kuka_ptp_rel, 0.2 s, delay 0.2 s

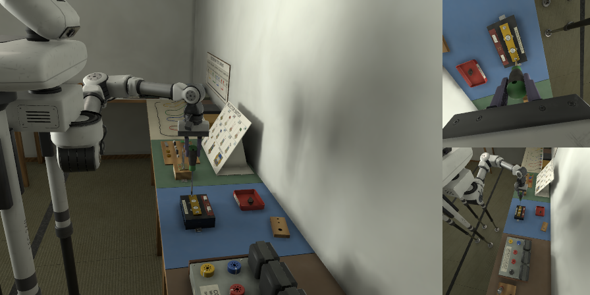R joints -97 108 79 119 69 89 67, 577 226 231, 1 -1 -100, -100 2 -1, 31. Torso joints 665. Base. Camera 491 -907 709, 16 92 -37, 99 -14 7

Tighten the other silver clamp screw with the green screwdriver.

PTP_REL {A1 -0.24, A2 -0.18, A3 -0.50, A4 0.74, A5 0.31, A6 0.15, A7 -24.21}
GRIP(21.7)
SET_torso({t1 -1.1})
